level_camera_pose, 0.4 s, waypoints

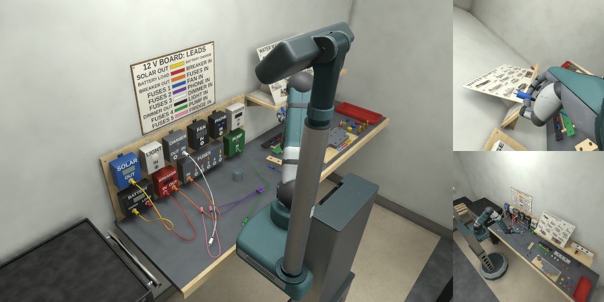R 259 725 1370, -49 -8 87, 87 -3 49, 1, tips 17 34 106, 20 57 107, 6 45 63. Base. Camera 1951, 0 57 82, 100 0 0
R565681592451492587587497549001t500500500i500500500m500500500 B500500500

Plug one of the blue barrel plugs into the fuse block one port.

R565652592451452573583500556001t502514492i502486492
